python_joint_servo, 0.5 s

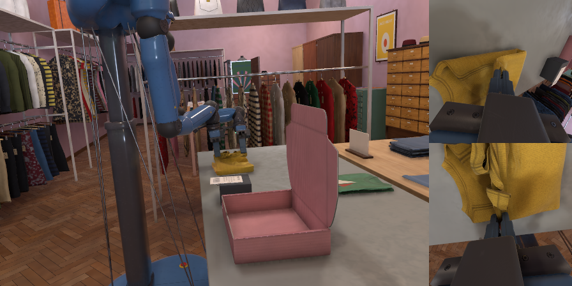R joints -56 0 102 -3 -98 56, 300 91 77, 8 5 -100, 0 -100 -5, 8. L joints 4 -1 95 39 -96 -4, 430 99 76, 0 -63 -78, -6 -77 63, 3. Torso joints 765. Base. Camera 203 -1455 430, 5 98 -19, 100 -7 -7
right.servo_j([-0.974, 0.008, 1.783, -0.044, -1.704, 0.972])
right.gripper.move(0.008)
left.servo_j([0.068, -0.014, 1.651, 0.684, -1.669, -0.069])
left.gripper.move(0.003)
torso.move(0.765)
base.move(0.000, 0.000, 0.000)

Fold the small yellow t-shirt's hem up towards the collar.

right.servo_j([-0.988, 0.077, 1.604, 0.015, -1.603, 0.997])
right.gripper.move(0.007)
left.servo_j([0.181, 0.007, 1.513, 0.712, -1.649, -0.179])
left.gripper.move(0.000)
